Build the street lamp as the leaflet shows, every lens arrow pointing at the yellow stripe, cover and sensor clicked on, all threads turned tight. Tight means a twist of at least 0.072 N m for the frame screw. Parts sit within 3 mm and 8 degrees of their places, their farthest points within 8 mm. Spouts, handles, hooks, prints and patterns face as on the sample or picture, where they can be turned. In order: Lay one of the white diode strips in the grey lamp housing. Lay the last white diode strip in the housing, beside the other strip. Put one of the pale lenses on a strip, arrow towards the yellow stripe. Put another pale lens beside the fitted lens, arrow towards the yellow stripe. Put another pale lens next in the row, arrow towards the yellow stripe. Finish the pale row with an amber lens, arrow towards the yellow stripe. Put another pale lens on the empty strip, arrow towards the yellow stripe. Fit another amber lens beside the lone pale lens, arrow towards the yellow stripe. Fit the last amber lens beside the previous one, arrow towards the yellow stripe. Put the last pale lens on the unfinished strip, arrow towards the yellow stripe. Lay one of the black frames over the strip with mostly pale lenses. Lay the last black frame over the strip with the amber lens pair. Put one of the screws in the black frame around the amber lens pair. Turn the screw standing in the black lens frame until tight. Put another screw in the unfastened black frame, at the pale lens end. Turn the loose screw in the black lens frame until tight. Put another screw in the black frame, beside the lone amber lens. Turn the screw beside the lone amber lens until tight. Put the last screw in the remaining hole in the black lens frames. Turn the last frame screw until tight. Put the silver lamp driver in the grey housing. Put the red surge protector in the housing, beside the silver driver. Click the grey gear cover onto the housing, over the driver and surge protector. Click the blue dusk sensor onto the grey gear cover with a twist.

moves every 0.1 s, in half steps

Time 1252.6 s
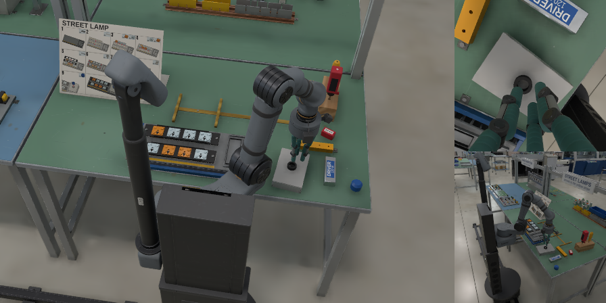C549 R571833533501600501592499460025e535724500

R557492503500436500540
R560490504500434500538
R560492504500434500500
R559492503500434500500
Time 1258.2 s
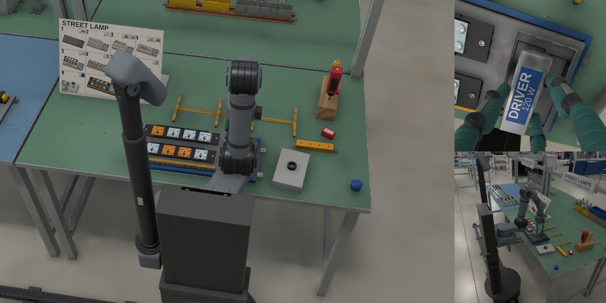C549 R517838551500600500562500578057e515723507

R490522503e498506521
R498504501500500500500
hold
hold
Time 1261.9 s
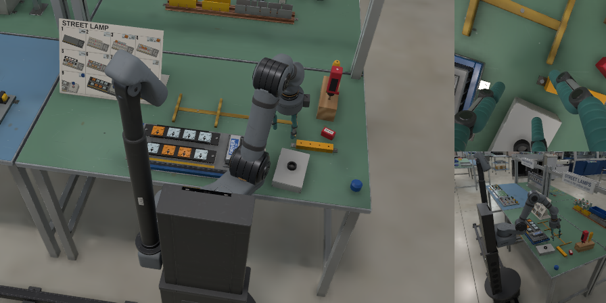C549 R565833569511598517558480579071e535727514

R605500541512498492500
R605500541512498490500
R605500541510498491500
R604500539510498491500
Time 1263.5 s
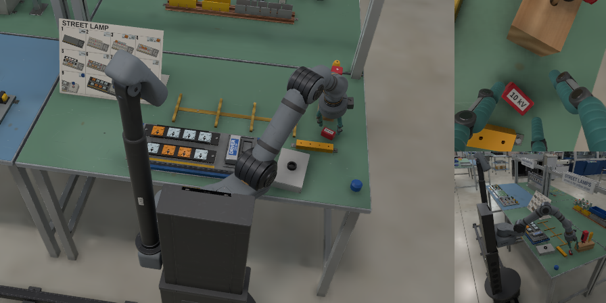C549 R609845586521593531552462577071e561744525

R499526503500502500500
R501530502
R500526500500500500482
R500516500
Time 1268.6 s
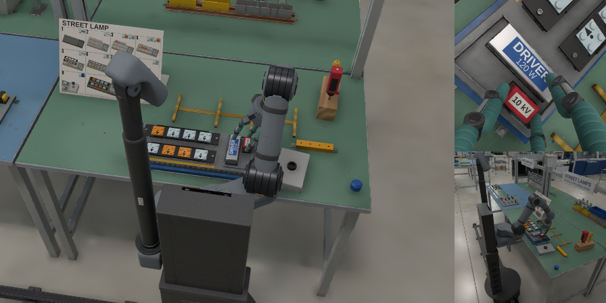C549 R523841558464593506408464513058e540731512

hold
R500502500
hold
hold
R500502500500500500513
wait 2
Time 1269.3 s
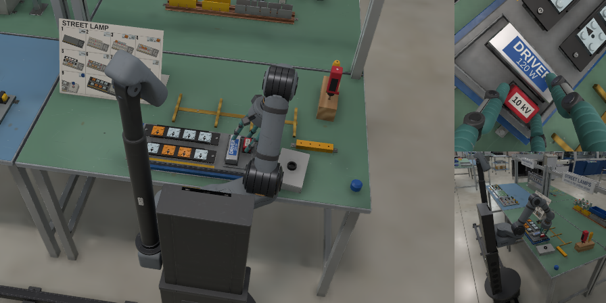C549 R523842558464593506408464513058e540731512

hold
hold
hold
hold
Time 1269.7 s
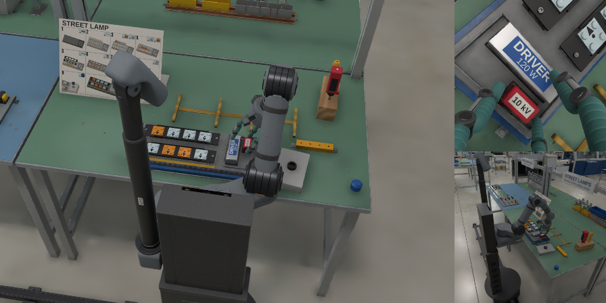C549 R523842558464593506408464513071e540732513

hold
R500488500
R500470500
R516460491501500496476
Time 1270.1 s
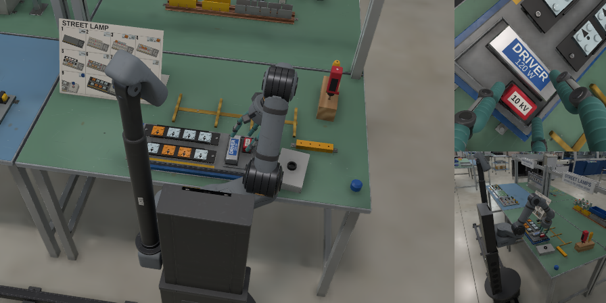C549 R523838558464593506408464513071e540730511

R543460478496504489500
R569472466495506483500
R584488459494508481500
R590500453493508479500
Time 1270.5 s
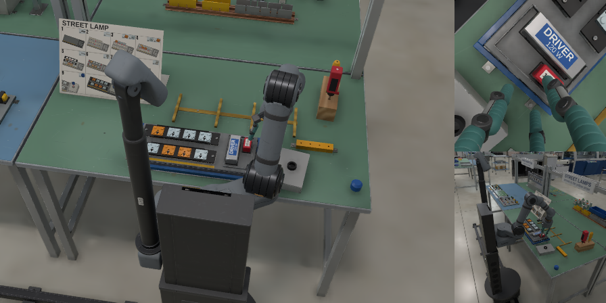C549 R539833550476597505405476519047e540727502

R594502452493508477500
R594502452493510477500
R592504453493510477500
R583512458493508479500
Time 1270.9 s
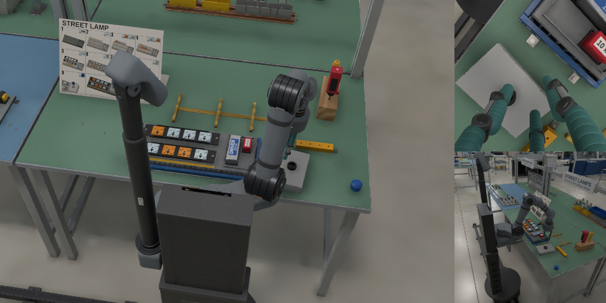C549 R559834540493600502404492526047e543726496

R567526467497506482500
R545538478496504489500
R522542489498502494500
R508534498
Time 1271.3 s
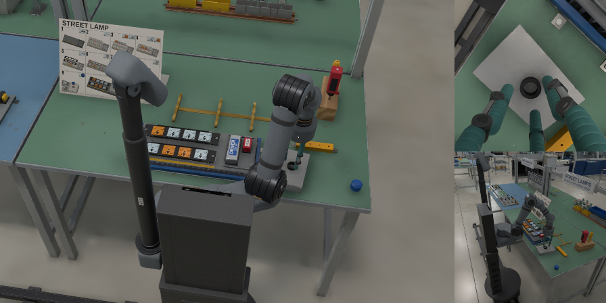C549 R567840536499600500404499528047e546727497

hold
R500502500499500498500
hold
hold
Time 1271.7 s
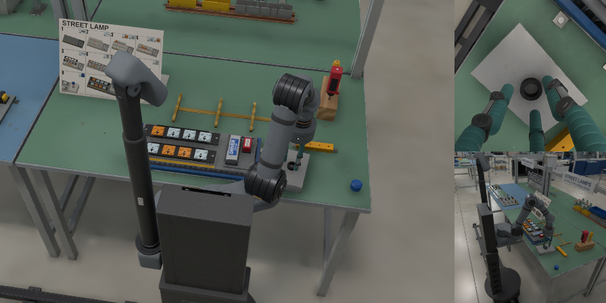C549 R567842536500600500404500529047e547727498

R498512501502500499500
R496522501504500499500
R498524501
R500522500
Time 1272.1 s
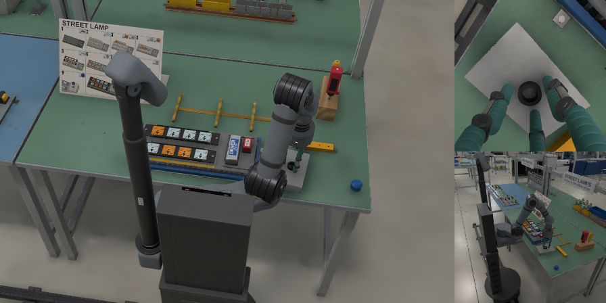C549 R566847536501600501404500529047e548728500

R499514498
hold
hold
R500500500500500500476
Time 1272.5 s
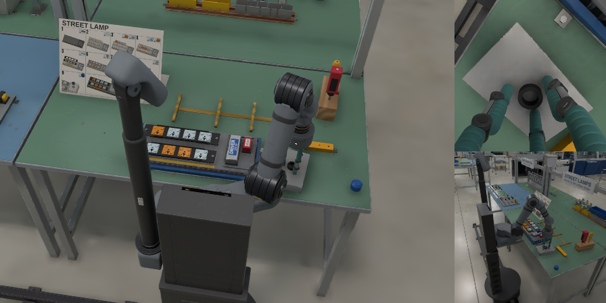C549 R566848536501600501404500529047e548729501

hold
hold
hold
hold
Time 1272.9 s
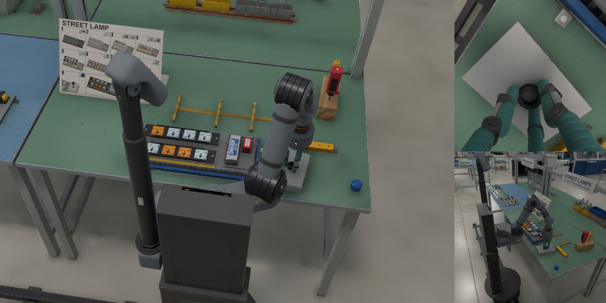C549 R566848536500600501404500528032e548729501

hold
hold
hold
R500496500
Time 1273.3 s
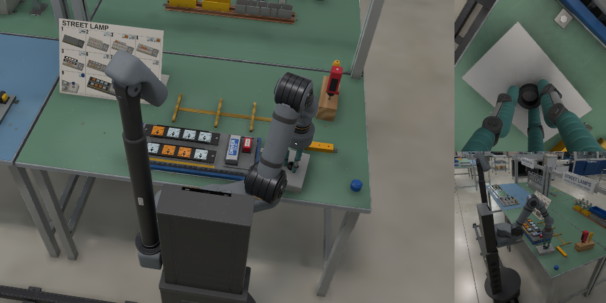C549 R566848536500600501404500529031e548729501

R500478500
R501456502
R498434501
R492422502500498500500
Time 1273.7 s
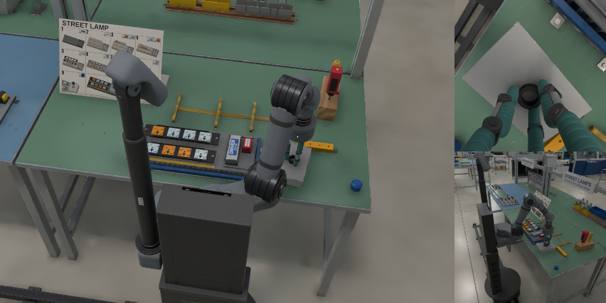C549 R566837536501600502404500528031e545726495

R473424508
R450438515498496501500
R424462526498494501500
R407486531498492501500
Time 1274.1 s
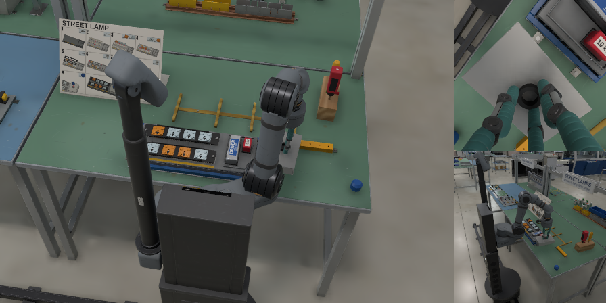C549 R553825540501600501403500525031e537723490

R399498531498490501500e471498515
R401500531498490501500e474500518
R401500531501492502500
R403504532501492502500
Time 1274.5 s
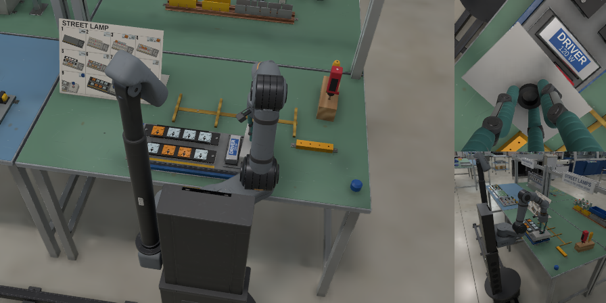C549 R531826547501600501402501518031e530723494

R415514529499492503500
R433528521499494503500
R462538512501496502500
R485540505
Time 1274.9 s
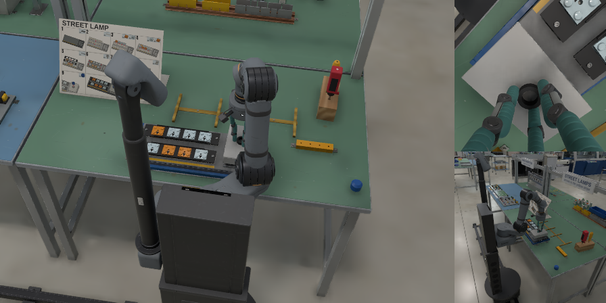C549 R519832551500600500401500514031e525724502

R496524501
hold
hold
hold
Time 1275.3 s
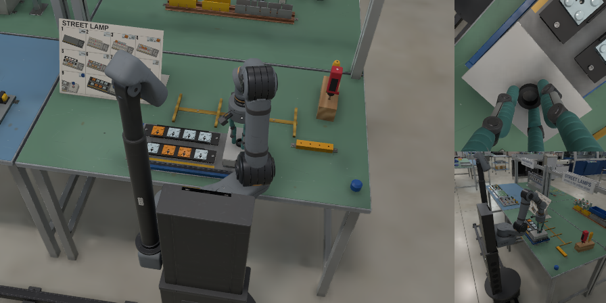C549 R519834551500600500401500514031e524724504

hold
R500502500
R498504501500498500500
R496506501
R498506501502498499500
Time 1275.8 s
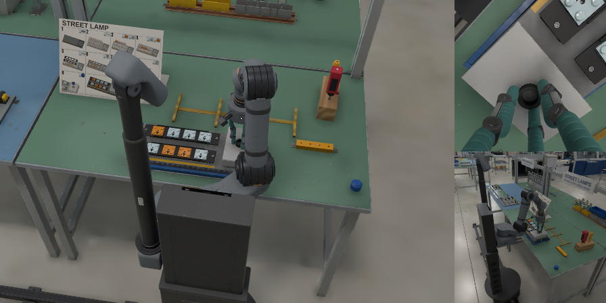C549 R518835551500600500401500513031e524724505

R498506501
R500504500
R500504500
R500506500
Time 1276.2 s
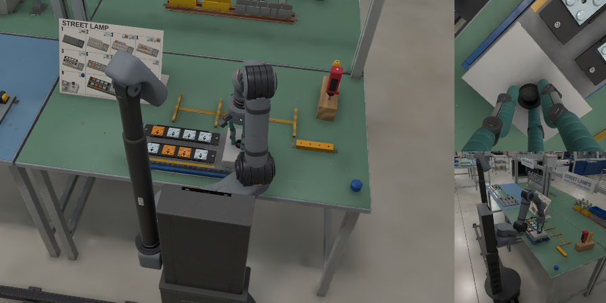C549 R518837551500600501401500513031e524725505

R500506500
R500506500
R500506500
hold
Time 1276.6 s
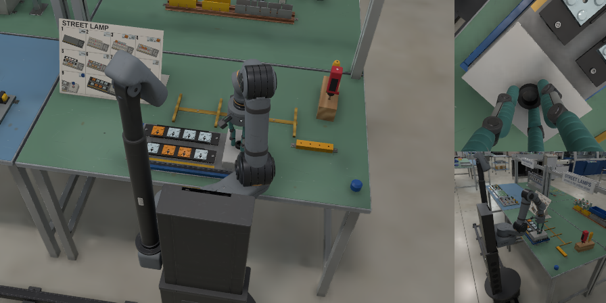C549 R518838551500600501401500513031e524725506

hold
R500506500
R500510500
R500514500
R500516500
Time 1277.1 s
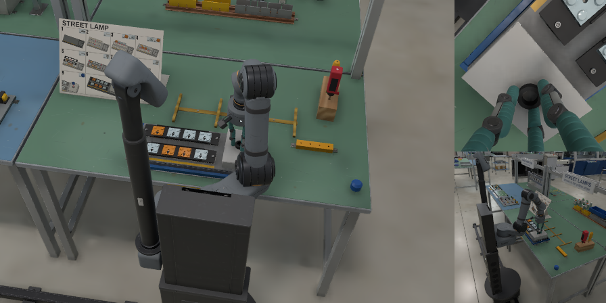C549 R518838551500600501401500513031e524725506

R500520500
R500522500
hold
hold
R501516502
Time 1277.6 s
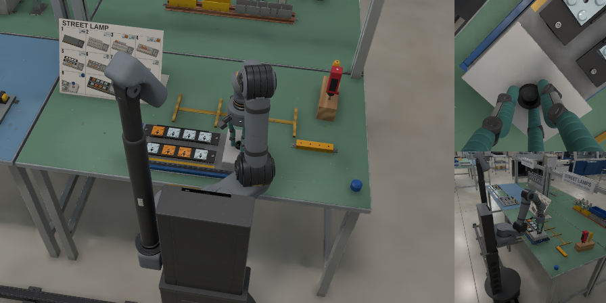C549 R518838551500600502401500513031e524725506

R500510500
R500504500
R500498500
hold
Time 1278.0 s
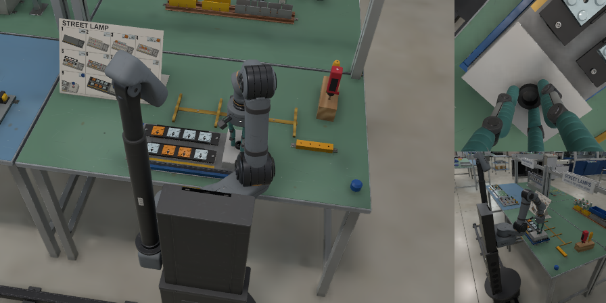C549 R518838551500600502401500513031e524725506

hold
hold
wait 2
R500498500498500501516
hold
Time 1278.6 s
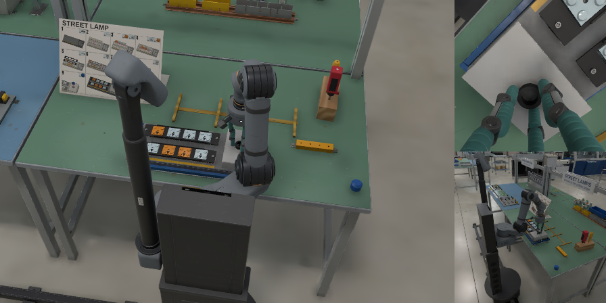C549 R518838551500600501401500513036e524725506

hold
hold
hold
hold
R502488499
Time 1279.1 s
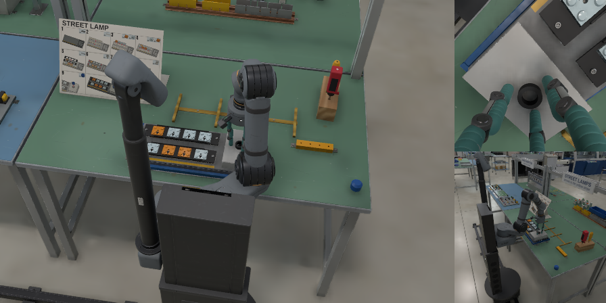C549 R518838551500600501401500513047e524725506

R506466498
R527460492500500500506
R563472480
R594486473
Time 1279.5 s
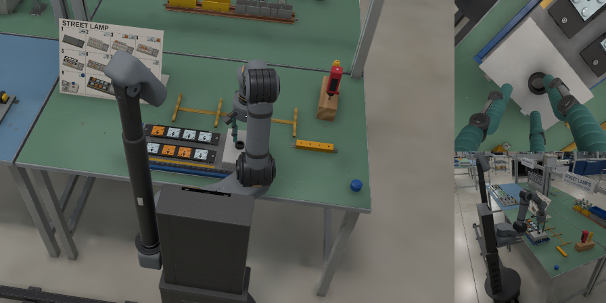C549 R525831549500600501401500513054e527723499

R605496467
R604500466
R603502468
R603500468
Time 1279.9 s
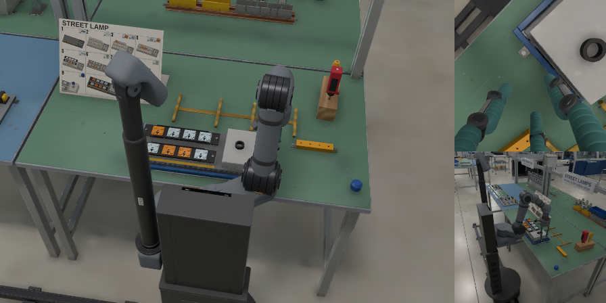C549 R548830542499600501401499513053e536724494

R606500469
R605500467
R603500468499502498500
R603500468
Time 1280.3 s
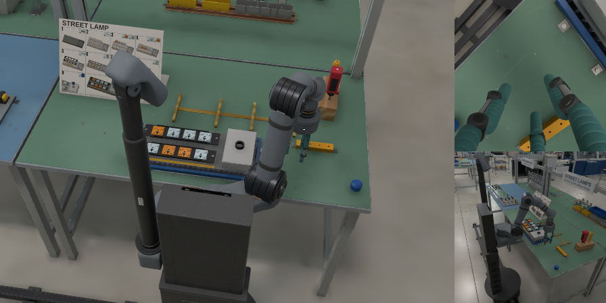C549 R571830535500600501401499513053e545725491

R605500467
R605500467
R606500469
R606500469
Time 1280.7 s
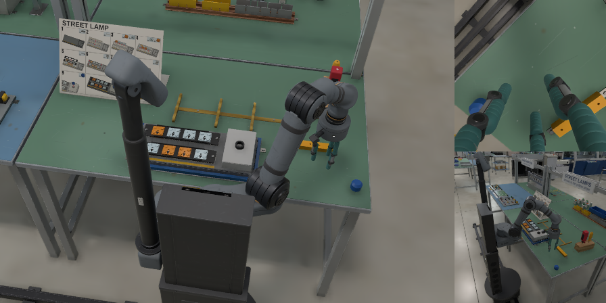C549 R594830528500600500401500514053e557729491

R606500469500502500500
R601506469
R597514470
R579528478
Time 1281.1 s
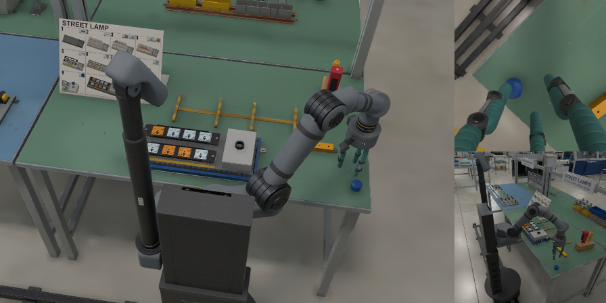C549 R616831521499600500401499514053e571736490

R552544486
R527554494
R510554497
R500540500
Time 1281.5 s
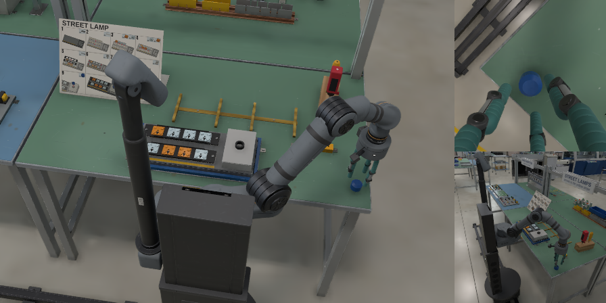C549 R624842518499600500401499514053e579742492

R499518503
R498502501499500498500e500502494
R500498500
hold
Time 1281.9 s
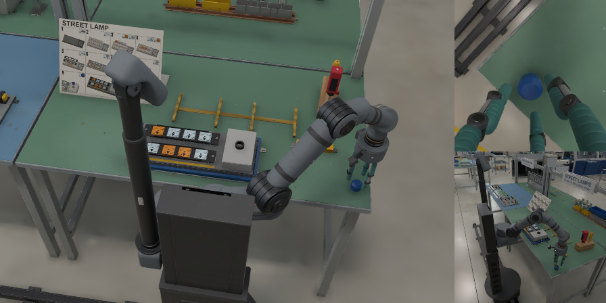C549 R624844518500600500401500514053e579743491

hold
hold
R501512502
R501524502502500499500
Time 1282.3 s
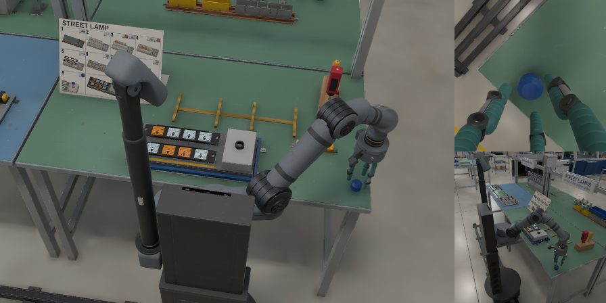C549 R624845519500600500401500514053e580743491

R499530503
R500528500
R500528500
R499526498
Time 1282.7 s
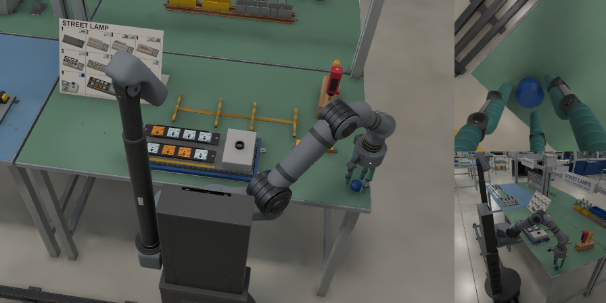C549 R624852519500600501401500514053e582746492

R500516500
R500504500
hold
R500498500500500500476
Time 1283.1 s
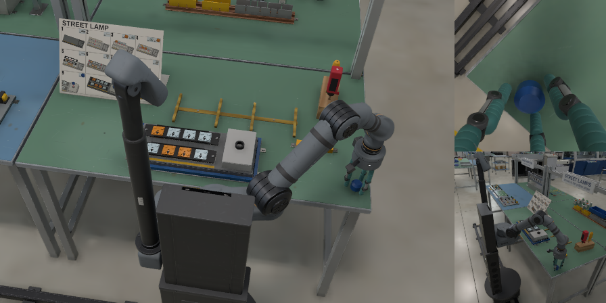C549 R624854519500600501401500514053e582746493

hold
R500500500
hold
hold
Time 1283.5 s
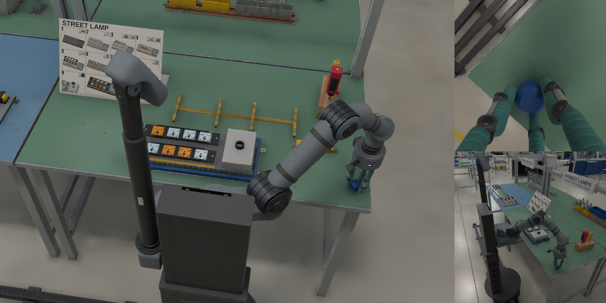C549 R624854519500600501401500514039e582746493

hold
hold
hold
R500496500
